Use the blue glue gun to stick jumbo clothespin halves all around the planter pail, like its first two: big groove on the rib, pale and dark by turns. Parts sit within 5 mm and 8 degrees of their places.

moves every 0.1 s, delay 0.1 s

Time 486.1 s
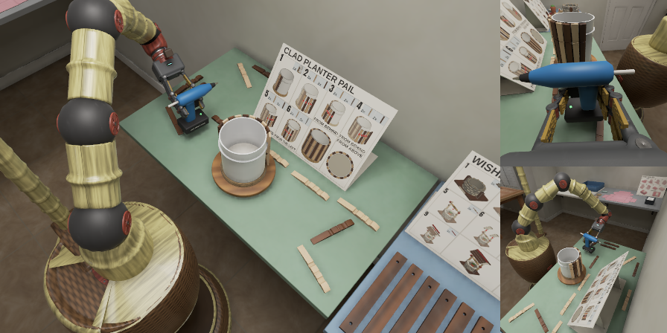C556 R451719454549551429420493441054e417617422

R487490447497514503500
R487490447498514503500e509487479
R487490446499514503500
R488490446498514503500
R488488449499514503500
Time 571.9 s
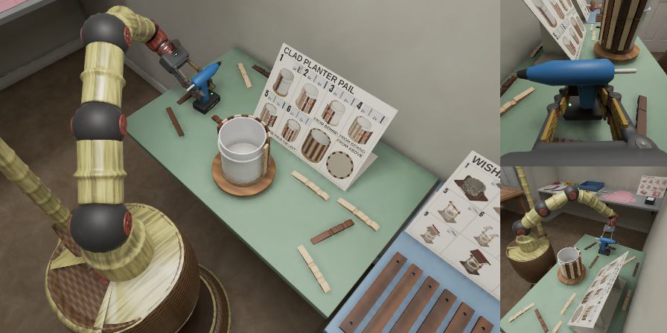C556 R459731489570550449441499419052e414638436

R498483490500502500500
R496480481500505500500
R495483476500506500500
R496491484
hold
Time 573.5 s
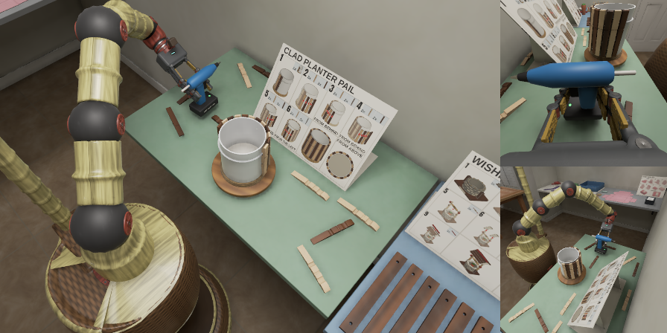C556 R457724480565550443435498424052e414630431

R488489449498512502500
R488490447498513502500
R488490447498514502500
R488490447498514503500
R488490446498514503500
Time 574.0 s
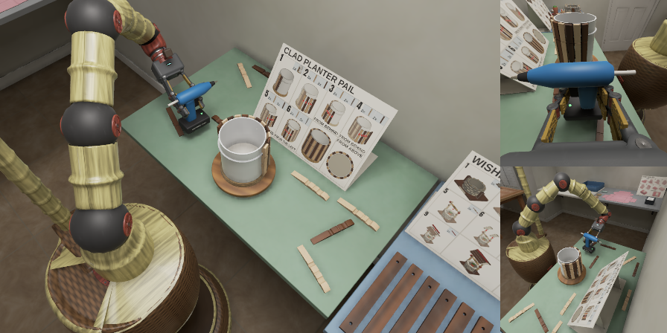C556 R452719454550550429421494439052e417617422

R487489446498514503500
R487490446498515503500
R487490446498515503500
R488490447498514503500
R488490448498513503500
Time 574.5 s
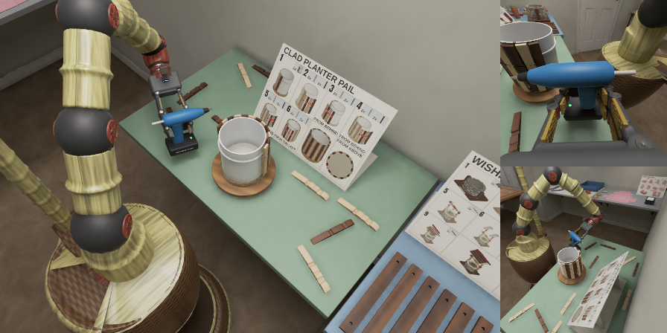C556 R445716427529550418409488461052e421606409

R489491452499513503500
R491493463499510502500
R494494476499507502500
R497496489
R499498496
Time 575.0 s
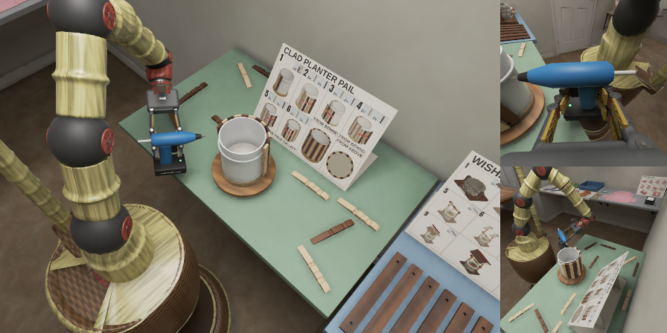C556 R440712406511550414404483478052e424598398

hold
R500498498
hold
R501498498
R504499498
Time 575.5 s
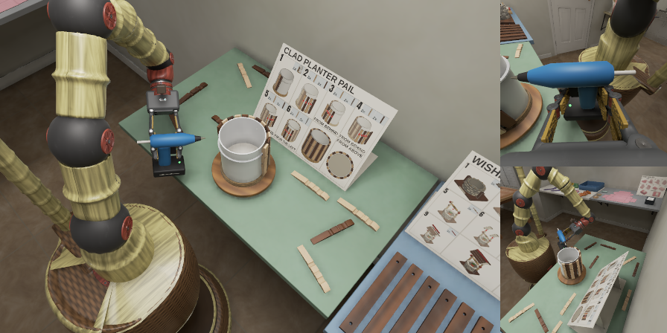C556 R440712405510549413404483479052e425598398

R509500498
R513500498
R514500498
R512500498
R508500499
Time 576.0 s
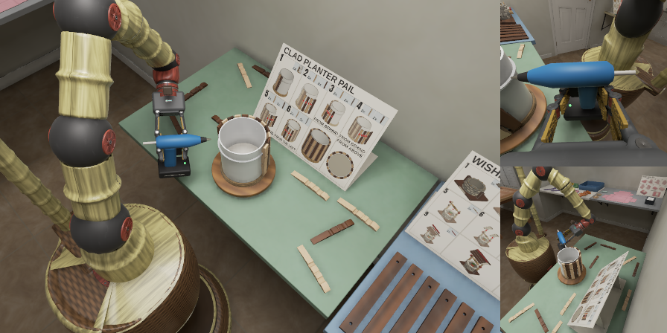C556 R445713405509549413404482480052e427598398

hold
R501498499
R500497498500500500497
hold
R500498499
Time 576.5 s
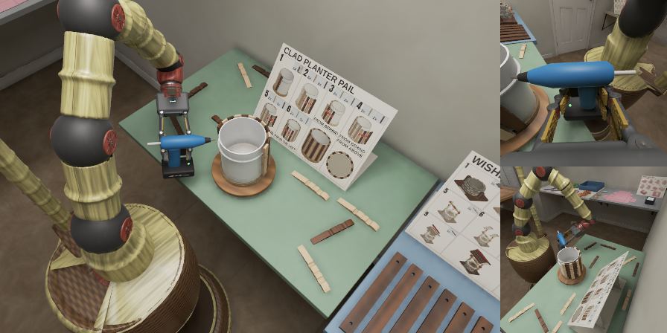C556 R447714405510549413404482479052e428598399

hold
R500498499500500500497
hold
hold
R500501499
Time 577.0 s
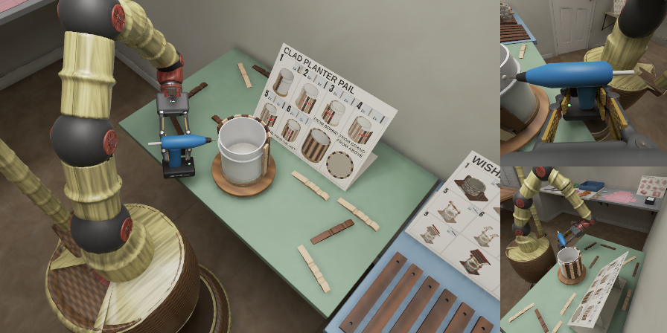C556 R447714405509549413404482480047e428599399

R500504499
R500507499
R500508499
R500509499
R500509499
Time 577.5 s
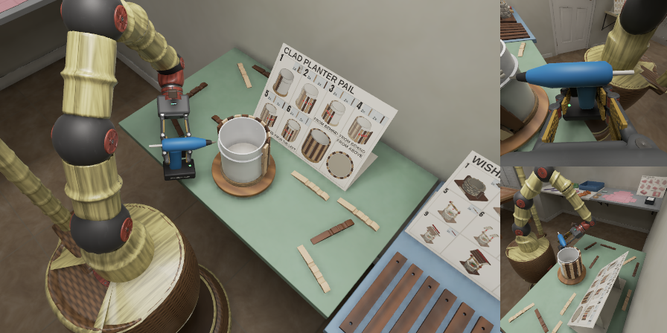C556 R447717405509549413404482480047e429600401

R500508499
R500506499501500500506
R500503498
hold
hold
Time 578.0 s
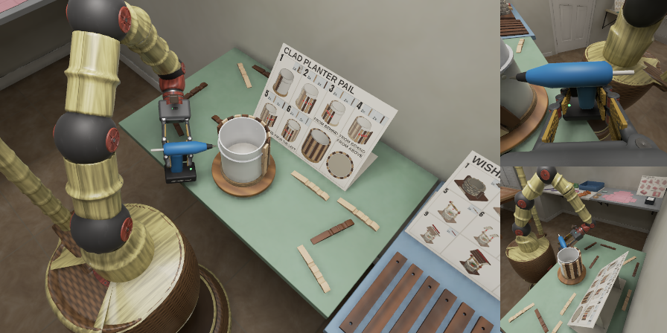C556 R447721405509549413404483480047e429602403

hold
hold
hold
R496495498
R492492499
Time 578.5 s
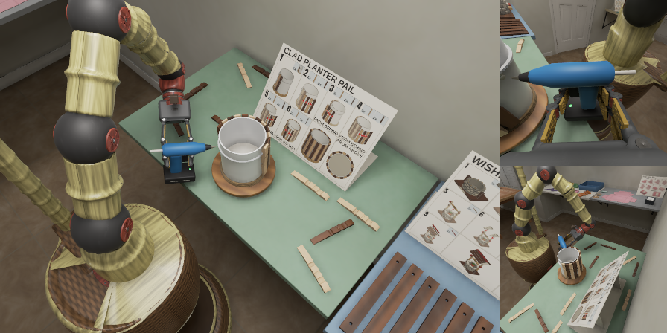C556 R447721405509549414404483480054e429602403

R489489504500498499500
R490489514500495499500
R497494532501492498500
R506499549501489497500
R512503560501486497500
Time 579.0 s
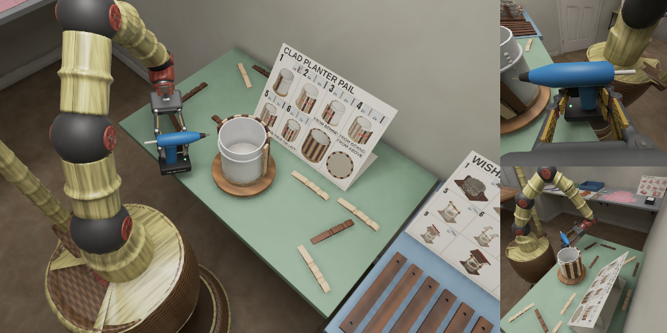C556 R443718414518550415405485471054e424602404

R514505563501484497500
R515505563502484496500
R515504563503484496500
R515504564503484496500
R515505565503484497500
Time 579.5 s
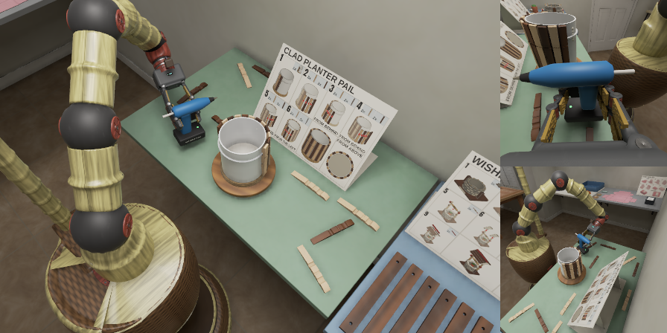C556 R450721445541550423415491449054e419615419

R515506565503483497500
R515505564503483497500
R513505557503485497500
R512507549503487497500
R508511532502491498500
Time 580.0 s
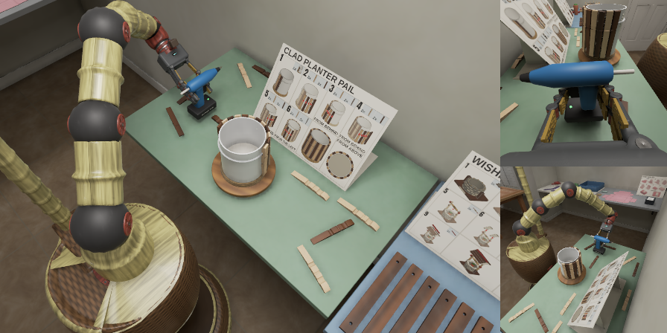C556 R458725481563550441433498426054e415631432

R505513516502494499500
R502510505
R501506501501498500526
hold
R501501499500500500500
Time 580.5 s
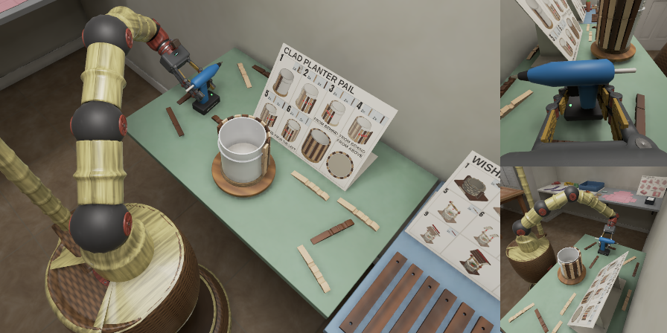C556 R459731488568550446438500421054e414639436

hold
hold
R500498498
hold
hold
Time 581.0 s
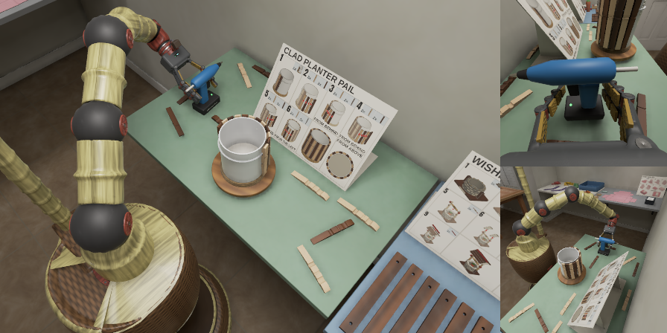C556 R460731488568550446438500422080e414639436

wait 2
R496495501
R491492505
R483488512
R477484516
R471480518
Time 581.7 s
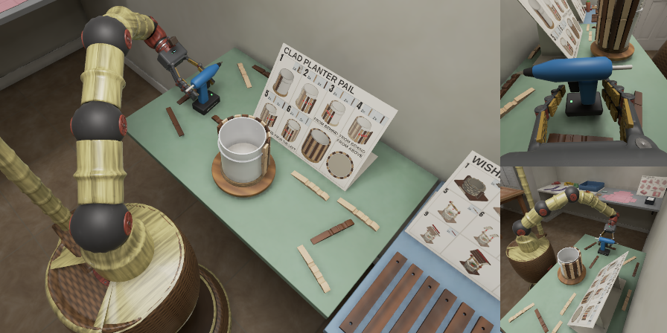C556 R456729491568550446438500422080e412640437

R466478515500500500460
R463482500500500500460
R461488481501501501460
R465496461505503506500
R470502450511507513500
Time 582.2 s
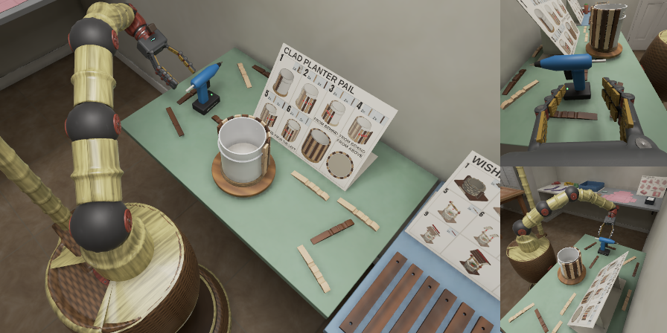C556 R438721494568550446438500422080e403640436

R481507448518511520460
R489510453523514524465
R496511459526516526500
R503512466529517527500
R510513472531517526500
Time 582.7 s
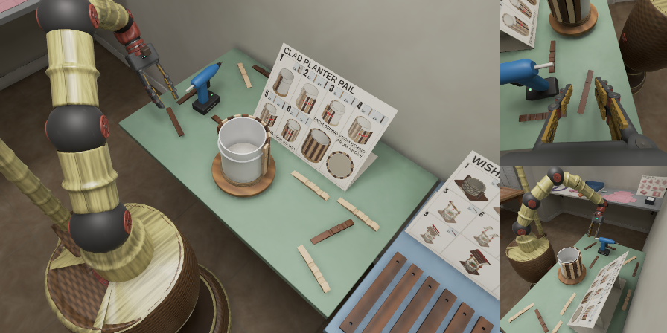C556 R428726470538583459425502434045e410608412

R515517480529515522500
R517521488525513517500
R513521495517509510500
R507516498508504504500
R502508499
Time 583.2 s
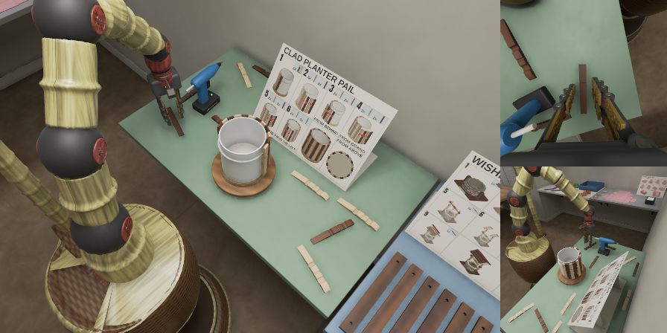C556 R435736461501600498411500454036e424593389

R501502498
hold
hold
R500502498500500500496
R500507499
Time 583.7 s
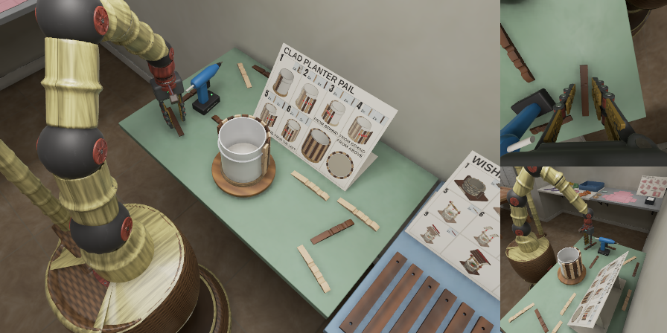C556 R435738461500600500411500455036e424593389

R500512499
R501512498
R501509498501500500500
R500505498
R500502498
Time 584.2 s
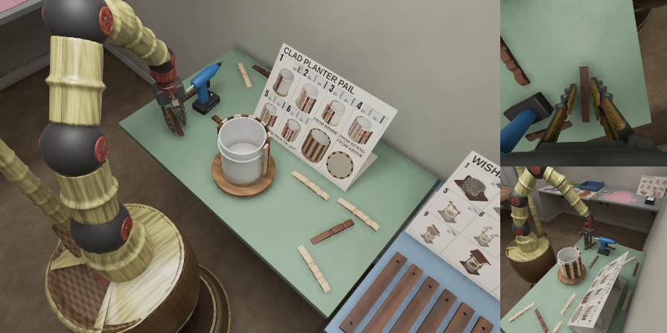C556 R436744461500600500411500455032e425596392

hold
hold
R500498499500500500483
hold
hold
hold
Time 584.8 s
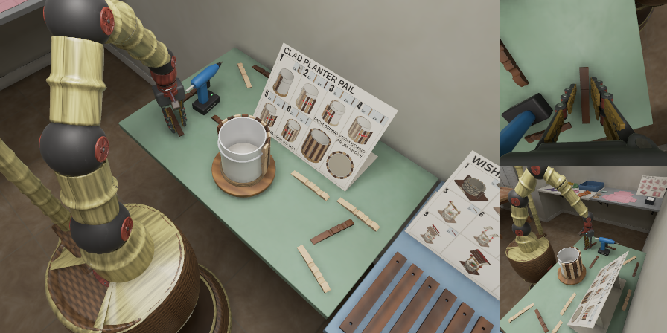C556 R436745461500600500411500455031e425596393

hold
hold
hold
hold
R500493498
R501486497499499500500
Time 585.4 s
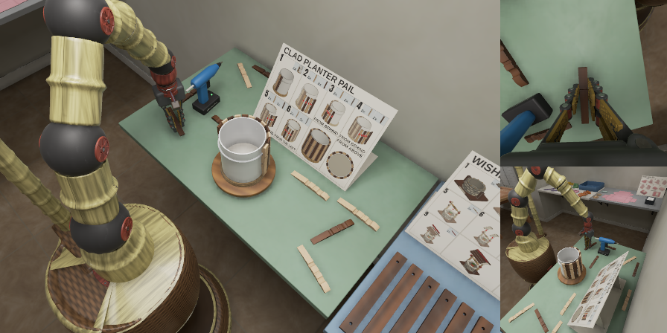C556 R436745461500600500411500455018e425596393

R504478491495495497500
R508475484489491494500
R512477476483486489500
R515481470478481484500
R518483466477479480500
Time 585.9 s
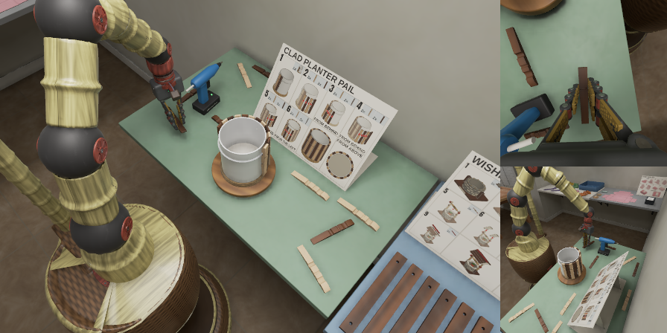C556 R439735455509599487417500444018e423593390

R519482465478478478500
R519481465479478476500
R519481465481478474500
R519481466483478473500
R519482466485478472500
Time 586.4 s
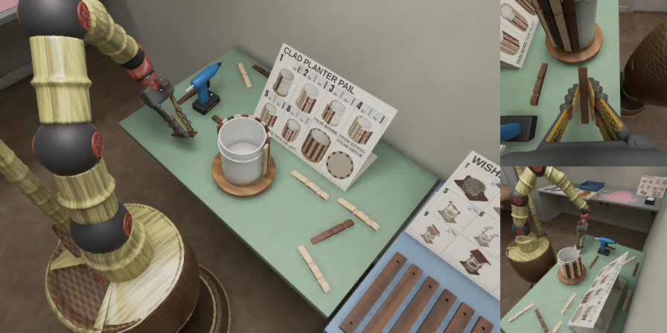C556 R448727438554577465445501417018e414595392

R519481467488478471500
R518481468490477470500
R518481468492478470500
R518482469495478470500
R519484473497481474500
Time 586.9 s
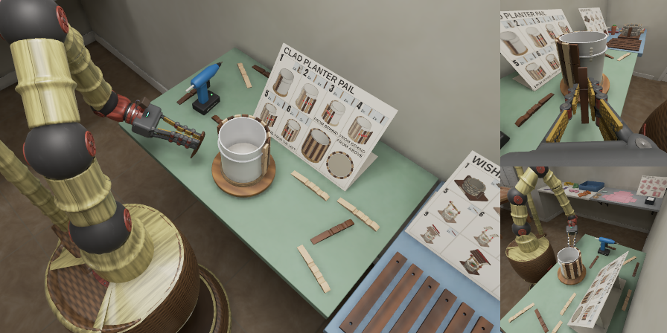C556 R458718421593532483482500402018e403600393

R520487478499485479500
R518491487500491486500
R514496494500495493500
R507498497
hold
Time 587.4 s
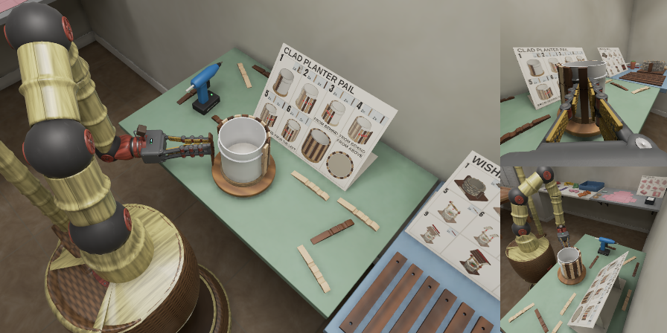C556 R467713412600501504504500400018e400609400

hold
hold
R501499499
R503500498
R504500497
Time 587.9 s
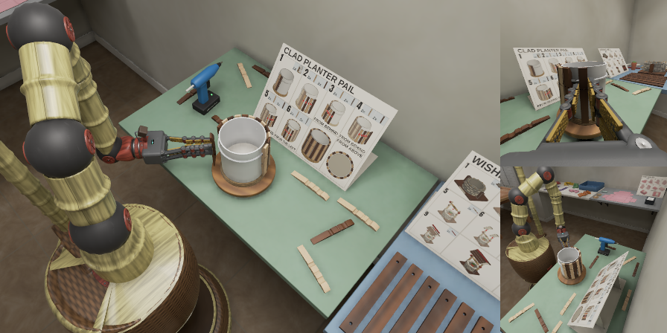C556 R468713412600500505505500400018e401609400

R505500497
R505500497500499500500
R504500498
R503499498
hold
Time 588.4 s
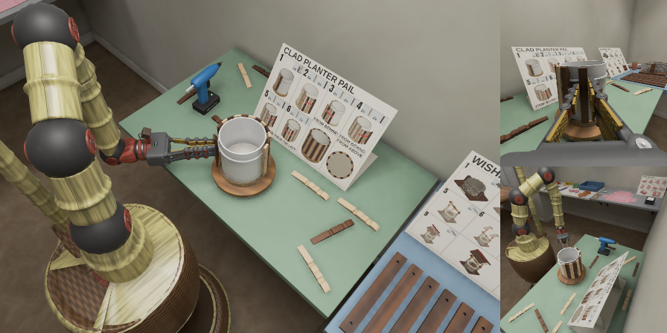C556 R470714411600500506506500400018e402610401

R501498499
hold
R501498499
hold
hold
R501499499
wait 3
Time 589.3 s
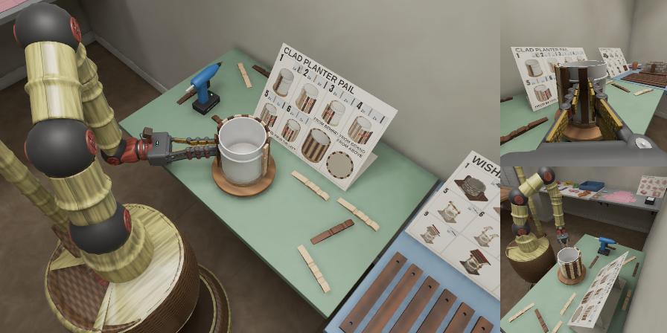C556 R471713412600500506506500400018e403609401

hold
hold
R500498498
hold
hold
hold
hold
hold
R501499499
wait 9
R501499498501500500510
R501499498501500500509
hold
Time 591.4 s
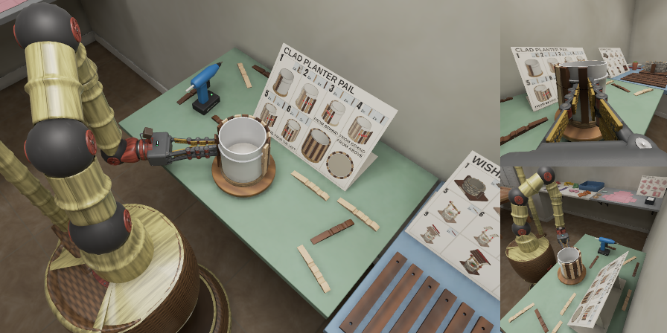C556 R471714412600500506506500400018e403610401

R501498499
R500498499
hold
R498499498
R496499498
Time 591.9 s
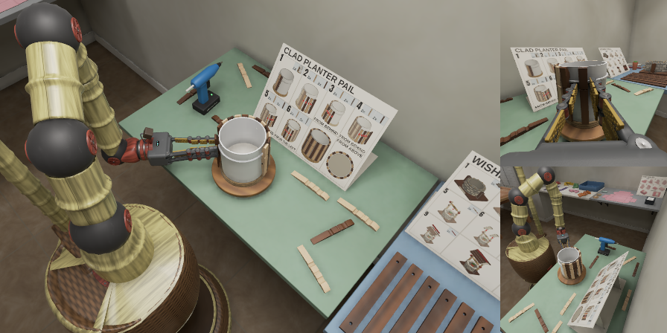C556 R471714412600500506506500400027e403609401

R490498498
R481498498
R476498497
R477499497
R485499498
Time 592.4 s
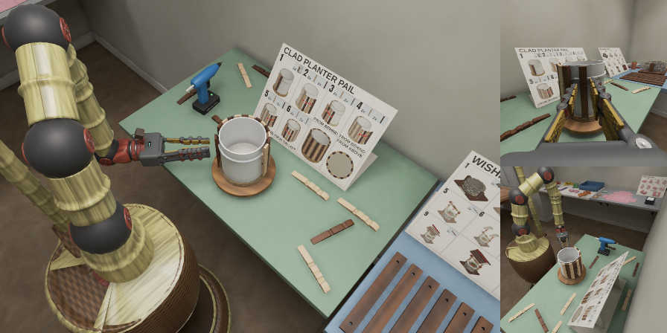C556 R464713411600500506506500400027e397609400

R494499499
hold
hold
hold
R502494506500502503513
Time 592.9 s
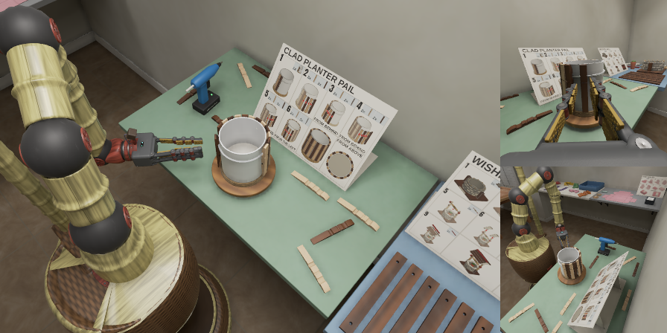C556 R460714411600500506506500400027e394610399

R504489516500505507500
R508481531500510513500
R511475543500514517500
R513469553502516520500
R514470556503516521500
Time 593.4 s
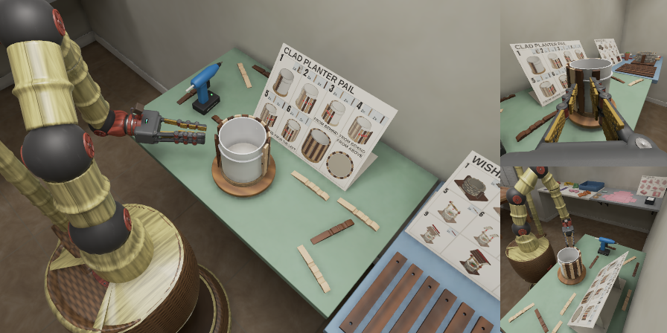C556 R463707423598516493493500400029e404598391

R514474558505516522500
R514482559507517522500
R514490561509517522500
R515497563510517522500
R515500563512518522500
